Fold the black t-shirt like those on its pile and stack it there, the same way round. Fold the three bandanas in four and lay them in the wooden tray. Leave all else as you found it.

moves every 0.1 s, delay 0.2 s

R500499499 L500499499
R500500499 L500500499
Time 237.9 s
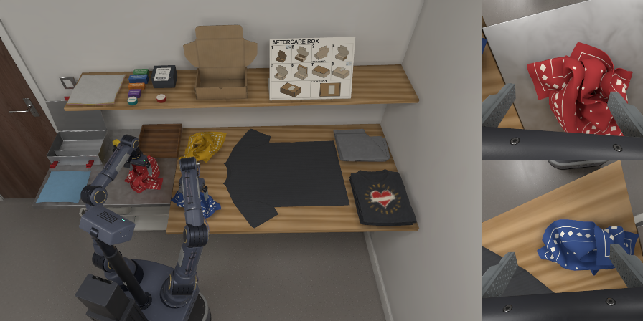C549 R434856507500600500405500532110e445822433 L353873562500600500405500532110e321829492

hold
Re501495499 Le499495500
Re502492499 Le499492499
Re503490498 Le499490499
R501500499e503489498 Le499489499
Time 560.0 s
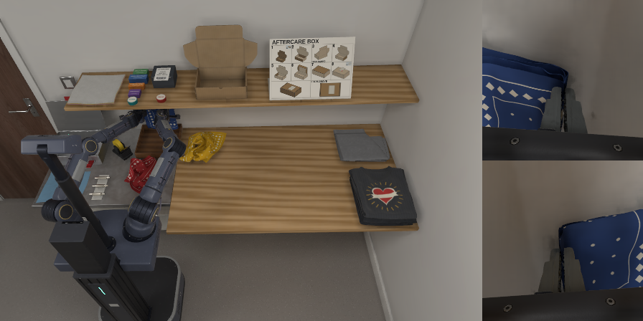C549 R378857678499538593499593462003e409817553 L341857679506538592501407538003e297818559

hold
hold
hold
hold
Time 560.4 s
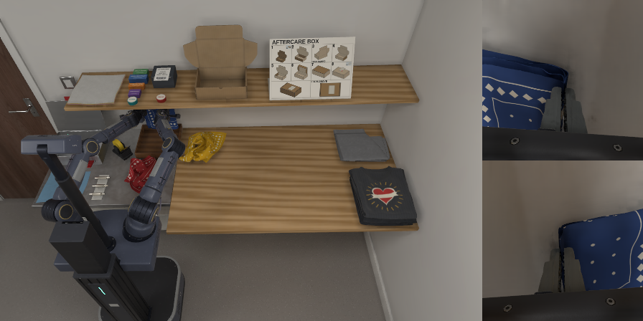C549 R378857679499538593499593462003e408818554 L341857680506538592500407538003e298820559

hold
L499498497
hold
hold
hold
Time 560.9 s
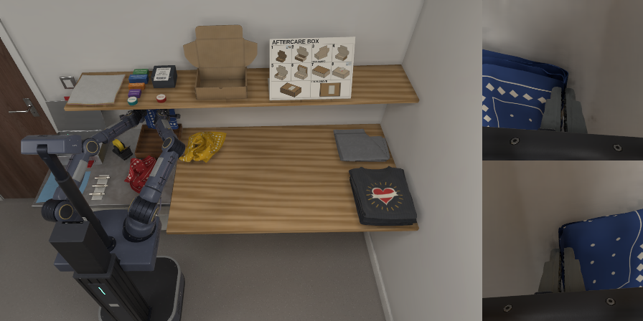C549 R378857679499538593499593462003e408818554 L341857680506538592501407538003e298819559

hold
R499508484499500500500e511502496 L500508484500500500500
R499518470498500500500 L500518470498500500500
R500523466497500500500 L499524465496500501500e493478493
R499525471494500500500 L498526471494499500500
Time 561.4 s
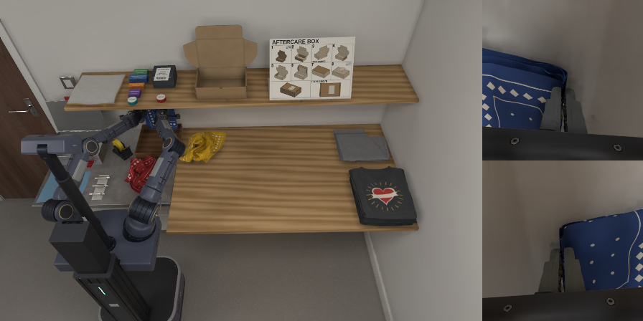C549 R378858677499539592499592461003e410818553 L341858678506538592501407538003e297817558

R499529476491500500500 L498530476491499500500
R499528479490500500500 L499529479489500500500
R499525481489500500500 L499526481489500500500
R499521484490500500500 L499521484490500500500
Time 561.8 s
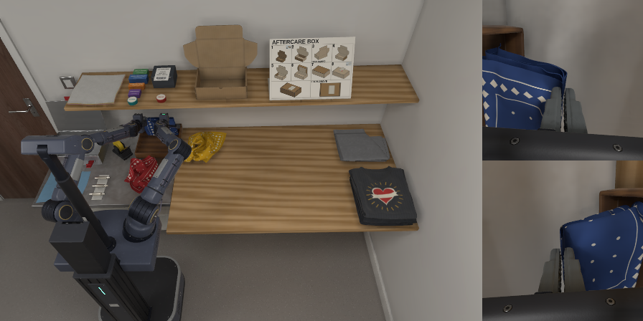C549 R378869665499546589499589454003e417817549 L341869666505545589501411545003e295810556

R499514489493500500500 L499514489493500500500
R500508493 L499509493496500500500
R499503496 L499504495
R499500498499500499500
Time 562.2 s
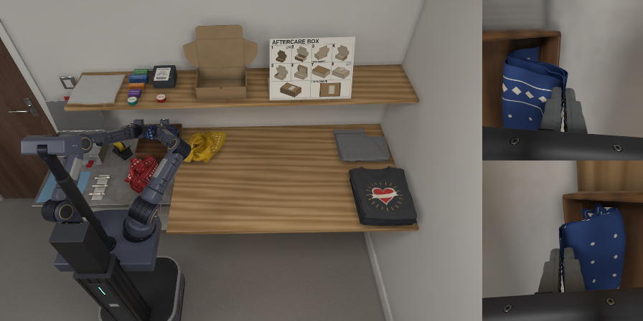C549 R378879659499558582498582442003e416815549 L340879660505557582501418557003e293810557

R499499499
hold
hold
hold
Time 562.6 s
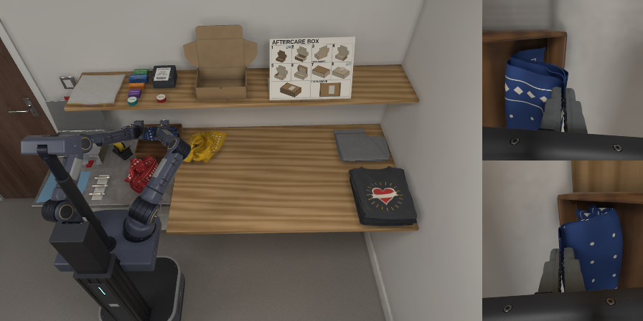C549 R378880658499559581499581441003e416815549 L340880659505558581501419559003e293810557

L499499500
hold
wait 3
R499500497 L499500497499500500500
R499501496499500500500 L499501496
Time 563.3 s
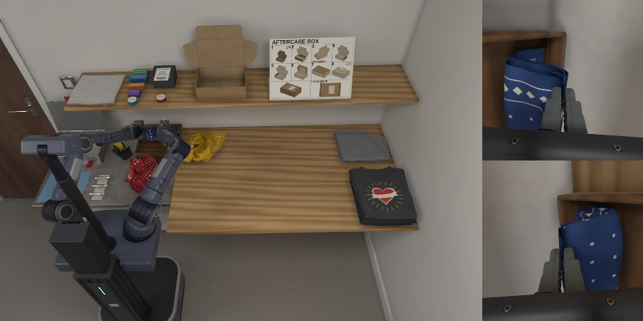C549 R378880658499559581499581441003e416815549 L340880659505558581501419558003e293810557

R500502494498500500500 L499503494498500500500
R500504492497500500500 L499504492497500500500
R499506490496500501500 L499505489496500500500
R499507489496499501500 L499507488495501500500
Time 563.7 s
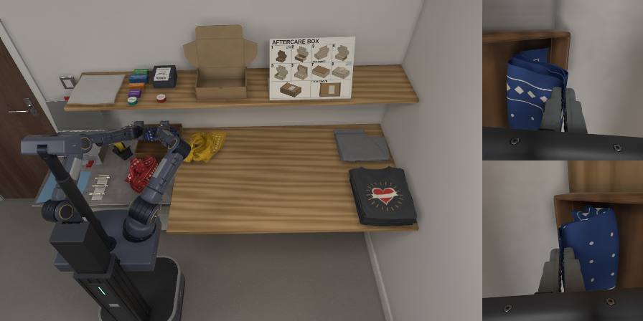C549 R378881656499560580499580440003e416815548 L340881658505560580501420560003e293810557

R499507488496500500500 L499507488495501500500
R499507488495500500500 L499507489496500499500
R499507489495500500500e503503499 L499507488496500500500
R500508488495500500500 L499508488495500500500
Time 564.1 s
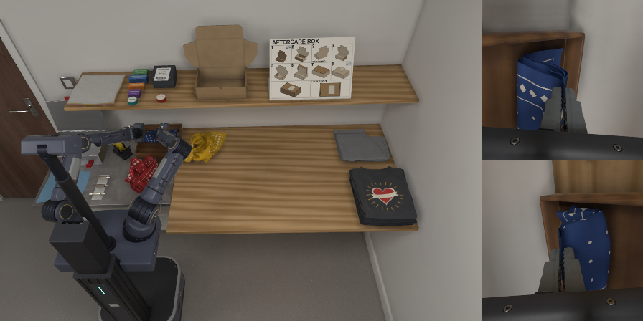C549 R377884652498565576498576435003e417814547 L340884653505565575502424565003e291809557

R499508488495500500500 L500508489495500500500
R498507489495500500500 L499508489494500500500
R499507489495500500500 L499508488494500500500
R499508489494500500500 L499508488494500500500
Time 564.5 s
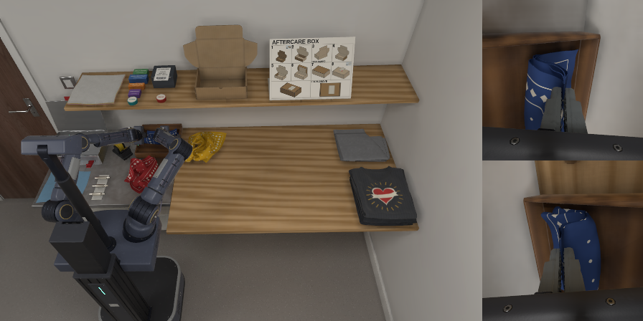C549 R377888648498570571498571430003e418814547 L340888649505570571502429570003e290809557

R500508489494500500500 L499508489494500500500
R499508489494500500500 L499508489494500500500
R499508489494500500500 L499508489495500500500
R499508489494500500500 L500509489494500500500
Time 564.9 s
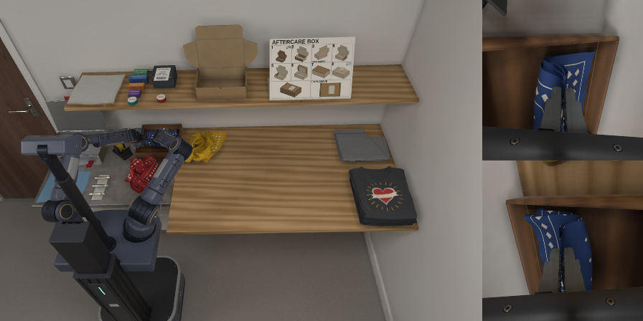C549 R377892644498576565498565424003e419814546 L340892644505576564502435576003e288809557

R499509489494500500500 L500509489494500500500
R499509489493500500500 L499508490493500500500
R500509490493500500500 L499508490493500500500
R499509490493500500500 L499509490493500500500
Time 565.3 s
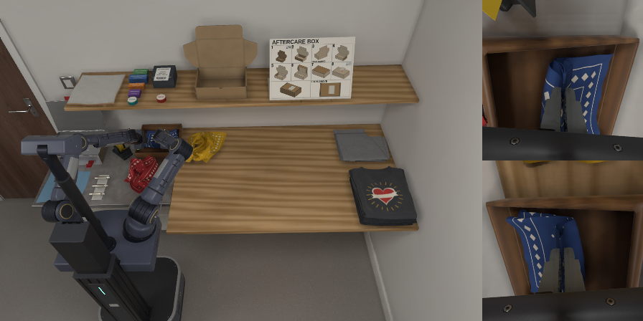C549 R377896639497581558498558419003e419815547 L340896640505581558502442581003e287811558

R499509490493500500500 L499509490493500500500
R499508490493500500500 L499509490493500499500
R500509490493500500500 L499509490493500500500
R500509491493500500500 L499509491493500500500
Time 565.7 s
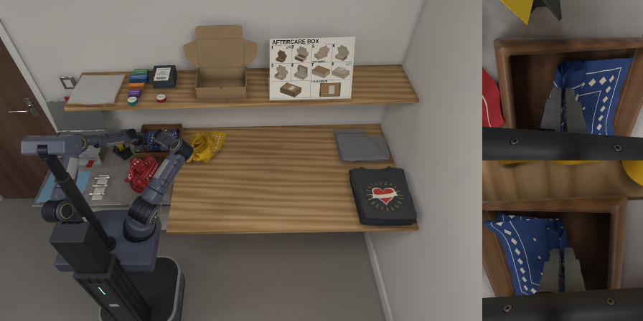C549 R377900635497587549498549413003e419816547 L340900636505587549502451587003e286813559

R499508492493500500500 L499508492494500500500
R499507493494500500500 L499508493495500500500
R499505495496500500500 L500505494496500500500
R499503496 L499503496497500500500
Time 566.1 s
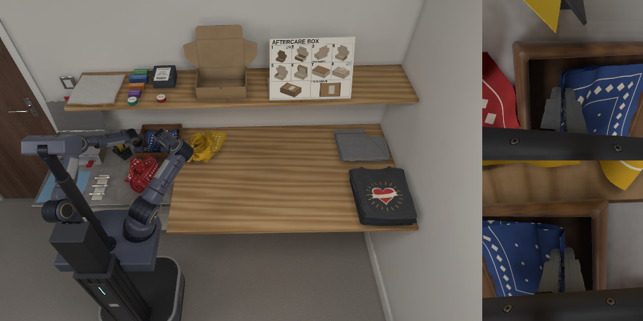C549 R377904632497591540498540409003e419819548 L340904633505591541502459591003e285816560

R499501498499500500500
L499500499
hold
hold
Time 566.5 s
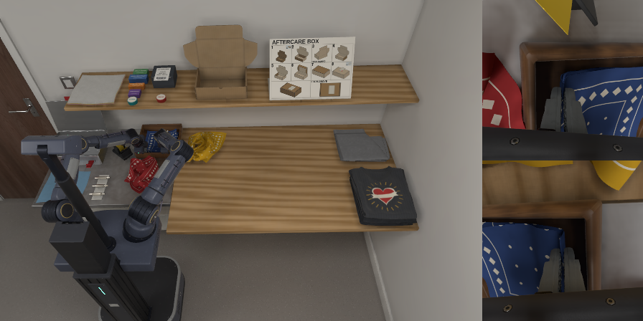C549 R377905631497593538498538407003e419820549 L340905632505593537502462593003e285818561

R500499499500500500510 L499499499500500500510
hold
hold
hold
hold
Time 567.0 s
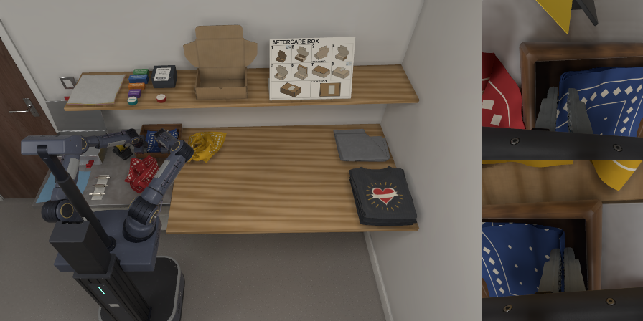C549 R377905631497593538498538407003e419820549 L340905632505593537503462593013e285818561

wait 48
L500499499
R499499498500500499500
R500498498 L500498499
R500496498 L499496498500499500500
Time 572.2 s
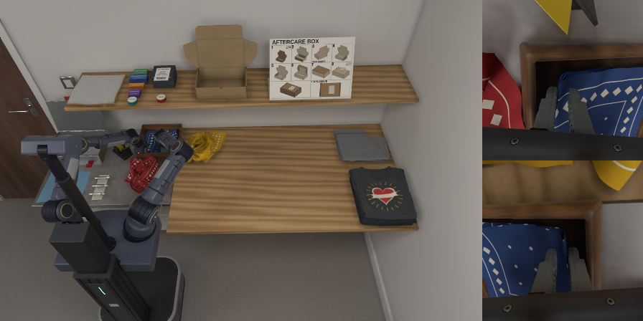C549 R377905631497593538498538407013e419820549 L340905632505593537502463593013e285818561

R500492496 L499492496
R499488493 L499488493501500500503
R499486492501500500500 L499486492
R499487493502500500503 L500488493502500500500e495493498
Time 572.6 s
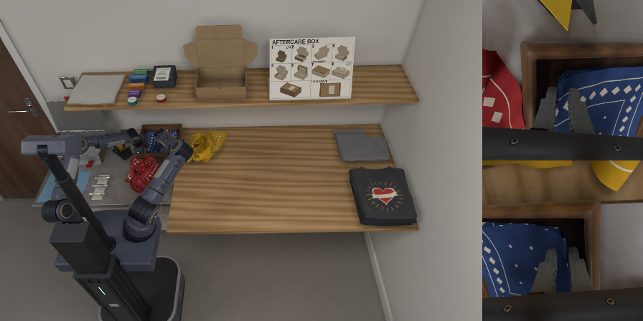C549 R377904631497593537498537407013e419819548 L340904632504593537502463593013e285817561

R499488494502500500500e504494495 L500488494502500500500e495493498
R499489493502500500505e504494495 L499489493502500500500
R500489493e503493495 L499488493
R500488492e502493495 L500488492500500500504
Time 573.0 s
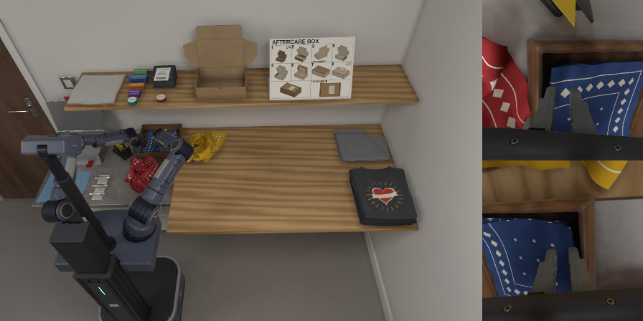C549 R377899628497592539498539408016e420814546 L340899629504592540502460592016e283812559

R499487493e502494495 L500488493
R499488493500500499504 L500489493
R499489493 L499488493
R499489493 L499488493500500500503
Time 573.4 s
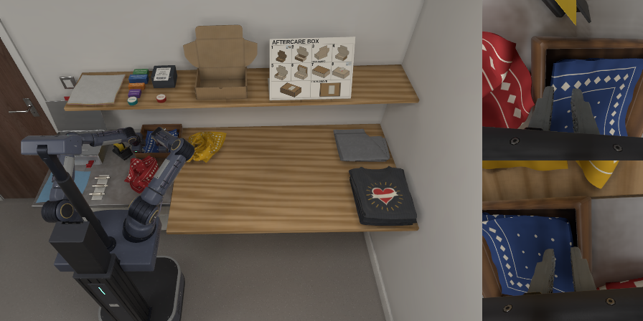C549 R377894625497591541498540409018e422811543 L340894626504591540502460591020e282808557

R500489493 L499490493
R500491495 L499491494
R499493496 L499493496
R499495497 L500496497
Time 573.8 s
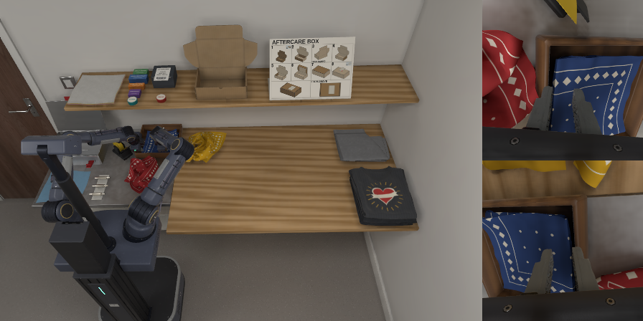C549 R377890623498591541498541409022e422807541 L340890624504591540502460591023e281804555

R499497498 L499497498
hold
L499499499
hold
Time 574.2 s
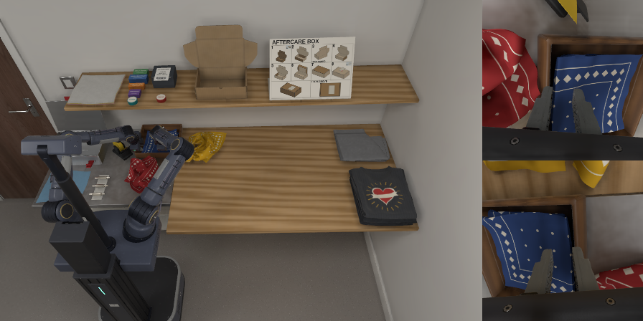C549 R377888622498591540498540409022e422806540 L340888623504591540502460591023e280803555

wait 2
R501497497500498500500 L498498498500500499500
R502496496500495501503 L497496496499500499503
R504494494499492501500 L496494494498501498500
R506493491498490500504 L496492492498501498500
